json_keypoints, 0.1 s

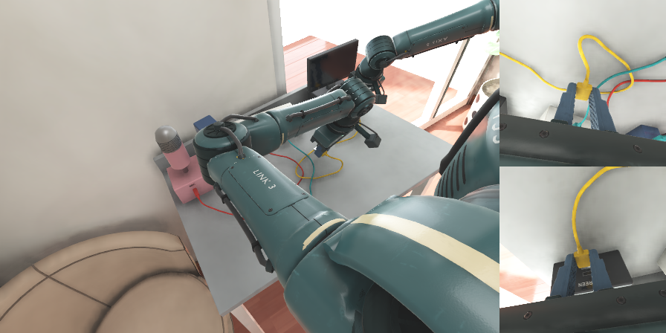R 547 -246 52, 35 -2 -94, 10 100 1, 20. L 448 -46 56, 35 5 -93, -13 99 0, 20. Base. Camera 74 303 561, 65 -22 -73, -49 -85 -18
{"right": {"points": [505.0, -243.7, 164.1, 545.4, -266.2, 51.5, 549.3, -226.4, 52.1]}, "left": {"points": [405.8, -52.1, 168.1, 445.5, -26.6, 56.0, 450.9, -66.2, 56.0]}, "base": [0.0, 0.0, 0.000]}

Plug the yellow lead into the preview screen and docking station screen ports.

{"right": {"points": [505.1, -243.7, 163.8, 546.4, -256.3, 51.4, 548.4, -236.4, 51.7]}, "left": {"points": [446.8, -48.5, 164.1, 491.6, -39.5, 52.7, 491.2, -59.5, 52.7]}, "base": [0.2, 0.0, 0.000]}
